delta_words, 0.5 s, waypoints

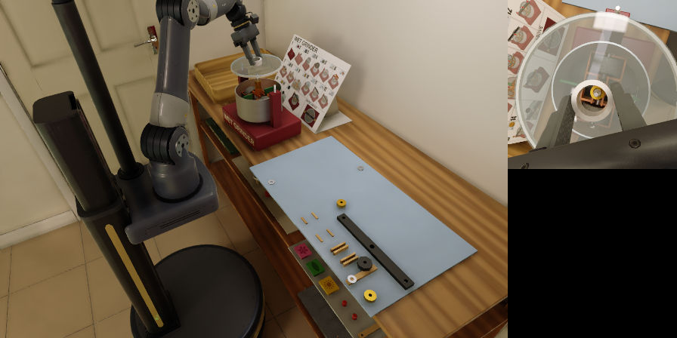R -32 530 1265, 33 92 -19, -50 0 -87, 43. Base. Camera 841, -5 65 76, 100 7 0

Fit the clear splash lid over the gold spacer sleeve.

R right 1 down 43 away 1 tipaway 0 close 10 B500500500
